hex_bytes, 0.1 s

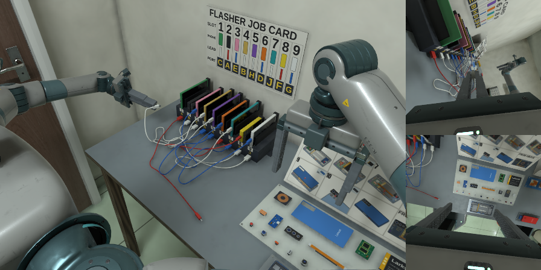R 209 468 412, 0 100 0, 77 0 -64, 128. L -196 628 939, 86 11 -50, -2 -97 -25, 12. Base. Camera 756, -1 64 77, 100 1 0

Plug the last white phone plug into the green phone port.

80080080080080080000083E7DE8217F18D6799FFF800800800
